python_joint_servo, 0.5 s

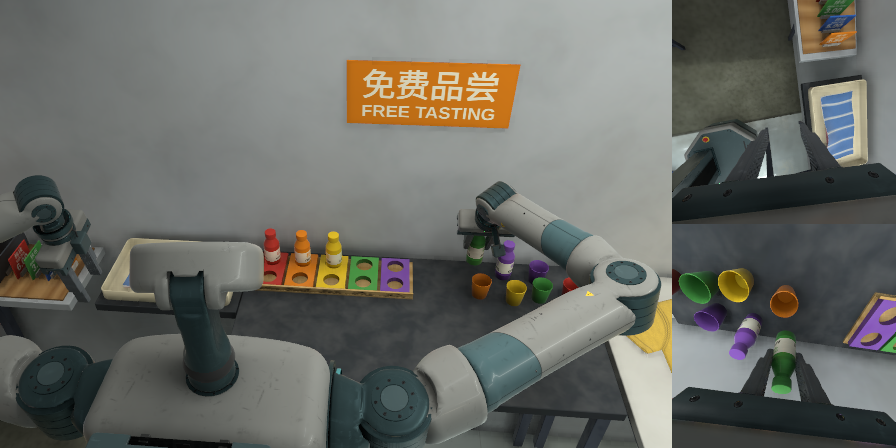R joints 102 63 -107 97 -104 58 -140, 722 -450 104, 50 0 -87, 0 100 0, 39. L joints 98 79 -78 133 96 -97 -36, 438 399 189, 18 0 -98, 98 -1 18, 59. Torso joints 623. Base. Camera -409 -211 1076, 77 7 -63, 8 -100 -1
right.servo_j([1.773, 1.091, -1.876, 1.687, -1.821, 1.010, -2.445])
right.gripper.move(0.039)
left.servo_j([1.713, 1.376, -1.365, 2.330, 1.682, -1.698, -0.622])
left.gripper.move(0.059)
torso.move(0.623)
base.move(0.000, 0.000, 0.000)

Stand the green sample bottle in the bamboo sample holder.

right.servo_j([1.804, 0.971, -1.856, 1.792, -1.874, 1.105, -2.221])
right.gripper.move(0.036)
left.servo_j([1.711, 1.377, -1.367, 2.331, 1.679, -1.695, -0.622])
torso.move(0.624)
